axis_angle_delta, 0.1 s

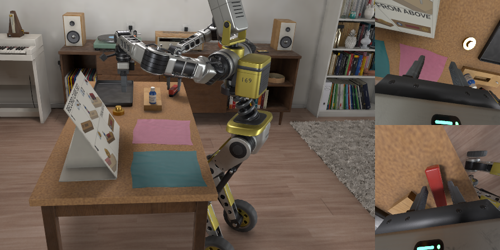R 421 -146 38, 0 0 -100, -98 -18 0, 50. L 400 340 187, 0 0 -100, 55 -83 0, 62. Base. Camera -498 1539 691, 40 -82 -42, -89 -46 5

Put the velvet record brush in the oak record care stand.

right position: 0.0 0.0 0.1; gripper: 1.1
left position: 0.0 0.0 0.0
base: 0.0 0.0 0.0
